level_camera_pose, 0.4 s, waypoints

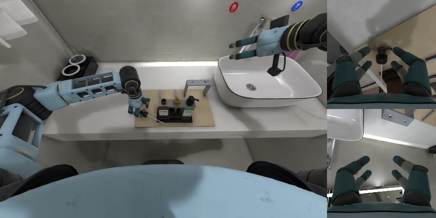R 279 233 384, -25 64 72, -94 1 -33, 49, tips 19 -33 131, 19 32 131, -19 33 131, -19 -32 131. L -121 504 289, 0 100 0, 46 0 89, 47, tips 19 32 131, 19 -31 131, -19 -31 131, -19 31 131. Camera 563, 0 86 50, 100 0 0
R570558346475564572406501467049t500500500i500500500m500500500r500500500 L470626322500600500546500589047t500500500i500500500m500500500r500500500

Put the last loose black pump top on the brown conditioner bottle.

R570558346475564572406501467050t500499500 L470633322500600500546500589039t500495500i500505500m500505500r500495500
